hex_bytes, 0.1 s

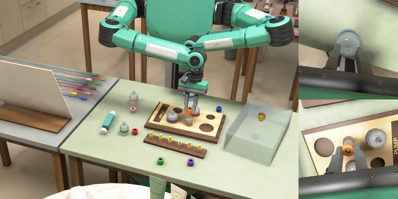R 176 854 1294, -7 98 -20, -93 0 37, 22. L 201 893 1543, 0 100 0, -98 0 19, 32. Base. Camera 959, 1 53 85, 100 -1 0

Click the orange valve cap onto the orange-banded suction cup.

7F5802826800800800E81802805809800800800B66800800800
